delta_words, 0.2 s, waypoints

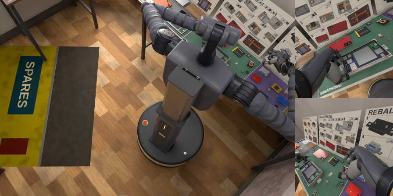R 724 1219 801, -63 68 38, 51 0 86, 14, tips 17 27 107, 17 67 108, 6 44 74, -10 40 66, -21 39 59. L 433 1318 948, 6 98 -21, -74 -10 -67, 12, tips 17 -28 107, 17 -66 108, 6 -44 71, -10 -40 63, -22 -40 57. Base. Camera 2164, 3 92 40, 100 -4 0

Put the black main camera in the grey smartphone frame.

R left 11 down 36 near 8 tipnear 6 ccw 3 tipright 10 open 3t499496499i500499499m500500500r500500500l500500500 L left 8 up 34 away 18 tipnear 7 cw 1 tipright 9 close 1t501501500i500501500m500500501r500500501l501500501 B500500500
